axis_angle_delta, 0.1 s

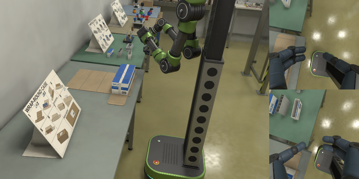R 349 -415 180, 19 -34 -92, -92 -39 -5, 40, tips 0 -29 130, 12 28 130, -12 28 131. L 293 -221 180, 1 -48 -88, -99 -10 4, 40, tips 0 29 129, 12 -28 131, -12 -28 131. Base. Camera 163 1673 908, 11 -87 -49, -98 -16 6

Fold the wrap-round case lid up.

right position: -0.1 0.0 -2.5; rotation: -0.73 -0.68 0.04 0.1; gripper: 3.9; thumb: 0.0 0.0 0.0; index: 0.0 0.0 0.1; middle: 0.0 0.0 0.0
left position: -0.1 0.0 -2.6; rotation: -0.86 -0.51 -0.03 0.1; gripper: 4.0; thumb: 0.0 0.0 0.0; index: 0.0 0.1 0.0; middle: 0.0 0.0 0.0
base: 0.0 0.0 0.0
